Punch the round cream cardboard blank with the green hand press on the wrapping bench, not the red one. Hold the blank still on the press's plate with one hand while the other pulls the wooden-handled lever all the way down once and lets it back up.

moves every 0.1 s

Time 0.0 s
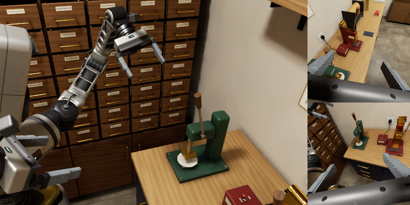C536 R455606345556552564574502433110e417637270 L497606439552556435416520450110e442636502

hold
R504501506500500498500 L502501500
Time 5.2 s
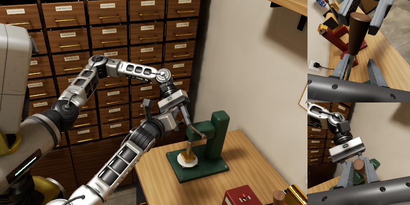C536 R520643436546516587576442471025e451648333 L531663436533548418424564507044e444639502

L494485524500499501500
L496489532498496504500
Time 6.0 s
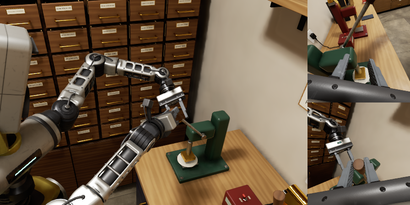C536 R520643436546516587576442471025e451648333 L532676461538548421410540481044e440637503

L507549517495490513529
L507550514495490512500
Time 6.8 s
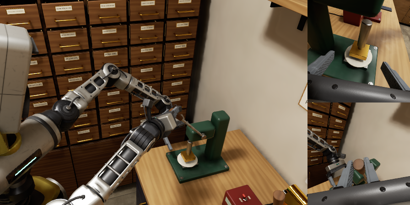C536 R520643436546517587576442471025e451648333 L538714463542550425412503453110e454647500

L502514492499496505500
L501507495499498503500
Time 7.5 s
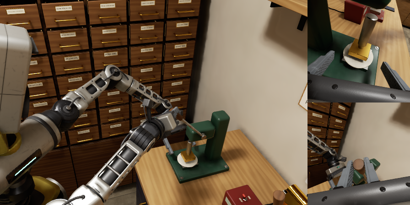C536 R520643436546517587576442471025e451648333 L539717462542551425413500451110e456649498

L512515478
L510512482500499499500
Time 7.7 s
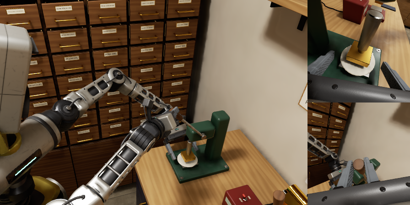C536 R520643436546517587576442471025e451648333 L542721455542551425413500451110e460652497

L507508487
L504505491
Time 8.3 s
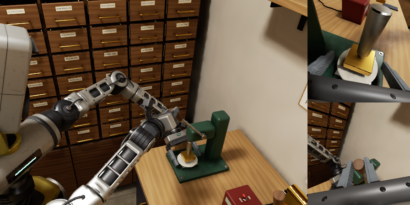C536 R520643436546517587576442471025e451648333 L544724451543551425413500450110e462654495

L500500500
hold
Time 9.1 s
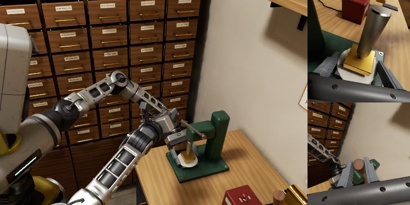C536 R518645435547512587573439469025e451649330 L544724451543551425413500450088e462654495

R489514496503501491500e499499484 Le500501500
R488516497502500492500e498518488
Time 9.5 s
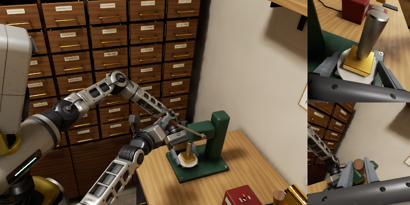C536 R513651434548501587563430466026e450659324 L544724451543551425413500450088e462654495

R485527495505501485500
R486528496505501485500
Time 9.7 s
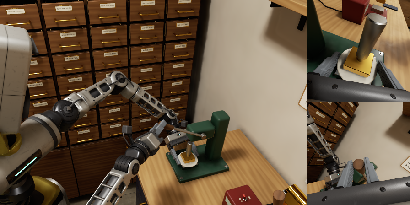C536 R511656433549494587557426463026e446673324 L544724451543551425413500450088e462654495

R489527497504501486500
R491524497503501488500
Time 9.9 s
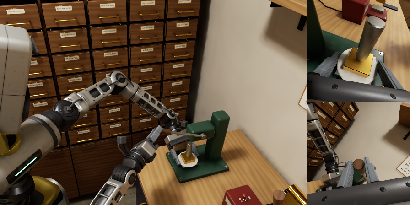C536 R507662432548483586546421459025e443682324 L544724451543551425413500450088e462654495

R494520498502500491500
R496516499502500494500
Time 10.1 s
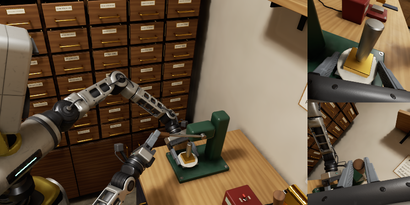C536 R506666431547478585540419457025e441686324 L544724451543551425413500450088e462654495

R497511500501500497500
R498508500499500499500
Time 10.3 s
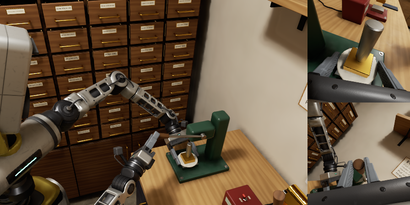C536 R506667431546474585537419455026e440687325 L544724451543551425413500450088e462654495

hold
hold
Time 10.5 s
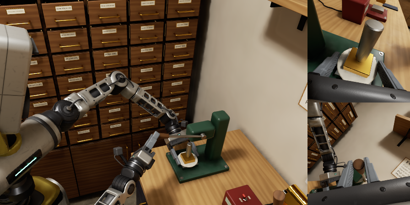C536 R506667431546473585536418455025e440687325 L544724451543551425413500450088e462654495

R500500501497500504500
R503492502495500509500
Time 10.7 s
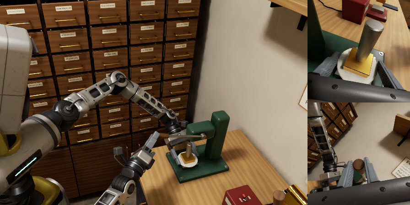C536 R506667431546475585537419456026e440687325 L544724451543551425413500450088e462654495

R508481503494499514500
R511476504494498516500
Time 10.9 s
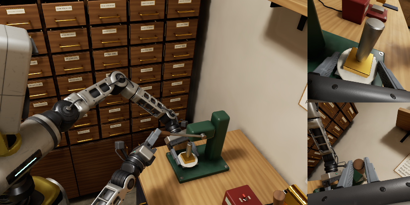C536 R507664431548480585542420457026e442683324 L544724451543551425413501450088e462654495

R513473505494499517500
R515474506494499517500
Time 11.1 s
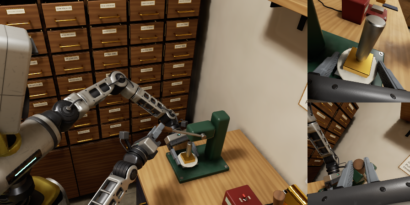C536 R510657432549492587555426462026e446673324 L544724451543551425413500450088e462654495

R515477506494499515500
R516480505495500512500e509436505
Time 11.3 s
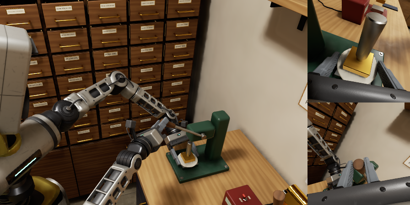C536 R512653433548499588562430465026e450658324 L544724451543551425413501450088e462654495

R516482505496501511500e503469513
R515484505496500511500
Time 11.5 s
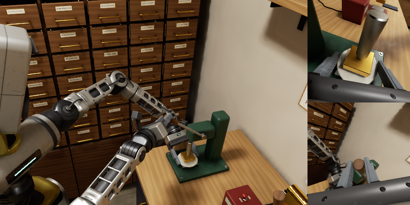C536 R516648435548509587569436468026e450650326 L544723451543550425413501450088e462654495

R513487505498499510500
R510491503499499507500
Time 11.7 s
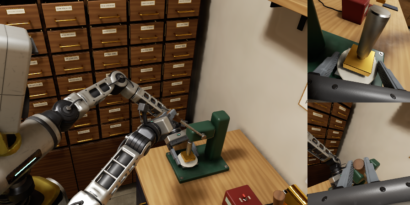C536 R518645435547513587574439470026e451649331 L544724451543551425413501450088e462654495

R506495502499500504540
R503498501500501501540
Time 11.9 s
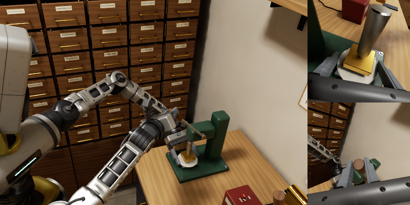C536 R520644436546517587577443471037e451649333 L544724451543551425413501450088e462654495

R501499500501501500530
hold
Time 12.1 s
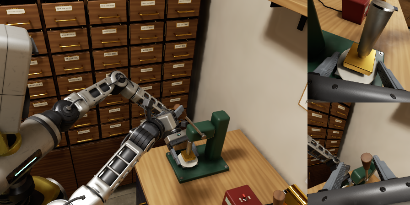C536 R520643436546516587576443470067e451648333 L544724451543551425413500450088e462654495

R500500500500500500500
R500500500
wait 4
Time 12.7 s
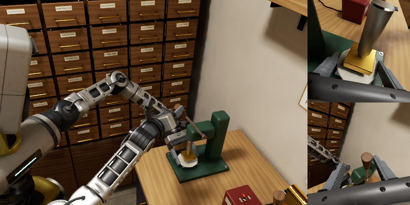C536 R520643436546516587576443470067e451648333 L544724451543551425413501450088e462654495

R497499495 L500500500500500500522
R493498488 L499499501
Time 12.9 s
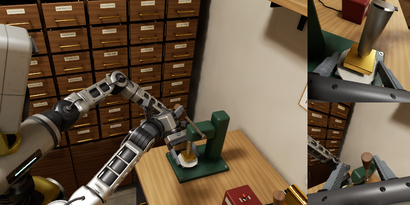C536 R520643435546517587577443470067e451648332 L544724451543551425413500450102e462654495

R489496480 L495494508
R487495475500500500540e496489466 L490487517
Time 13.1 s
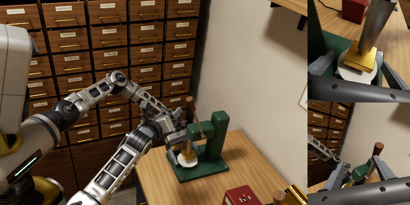C536 R518643433546516587576443470067e450647326 L544723452543550425413500450110e461653496

R485495473500500500540e494488464 L486480525
R485495474500499500536e493492467 L484475529
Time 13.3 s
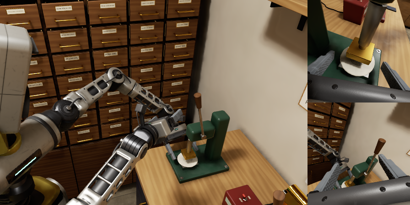C536 R515641425547516587576443470105e449644318 L540719458543551425413501450110e457650498

R487495478 L485474528
R490497482 L487477523
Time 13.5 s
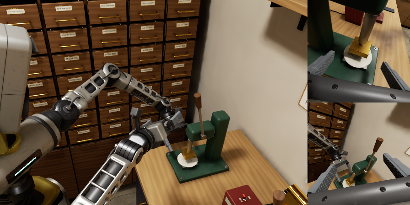C536 R512640420546516587576443470110e448643312 L537713464544551426413501450110e453646500

R493498488 L491484515
R496499492 L495490509e492497503
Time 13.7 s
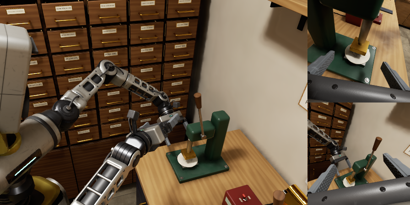C536 R511640418546516587576443470110e447642309 L535710467544551426413501450110e450644501

L498496504e494501502
hold
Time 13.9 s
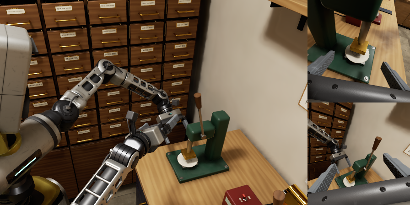C536 R510640416546516587577443471110e447642308 L534708468543551425413501450110e449644501

L500500500
R500500500
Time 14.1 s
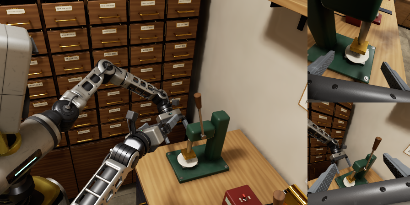C536 R510640417546516587577443471110e447642308 L534708469543551425413501450110e449644501

hold
hold
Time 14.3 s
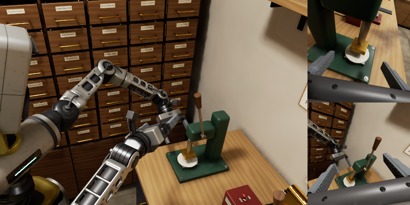C536 R510640416546516587577443471110e447642308 L534708469543551425413500450110e449644501

hold
hold
